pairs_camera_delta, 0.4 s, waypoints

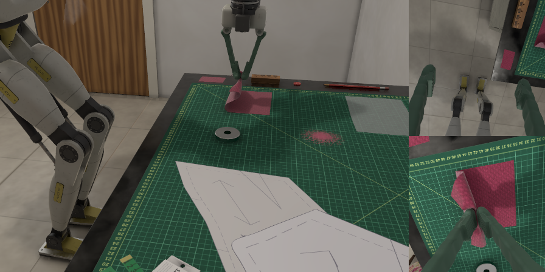R 91 -154 983, 0 87 49, 98 9 -16, 2. L 66 -441 1135, 0 87 49, -17 48 -86, 124. Camera 423, 0 -87 -49

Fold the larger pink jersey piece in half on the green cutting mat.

R: position x=+40 y=+37 z=+12 rotation rx=-0.2 ry=+0.2 rz=-0.3 grip=-1 | L: position x=+0 y=+0 z=+0
